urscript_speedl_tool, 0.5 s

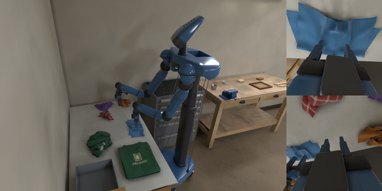R -234 1064 1758, 0 100 0, -20 0 98, 35. L -39 1158 1521, 0 100 0, -19 0 98, 70. Base. Camera 1206, 1 48 88, 100 -3 0

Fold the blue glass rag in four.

speedl(in_tool([0.000, 0.000, 0.000, 0.00, 0.00, 0.00]), a=5) # right
rq_move(160) # right
speedl(in_tool([-0.009, -0.024, -0.101, 0.00, 0.01, 0.00]), a=5) # left
rq_move(66) # left
set_base([0.000, 0.000, 0.000])
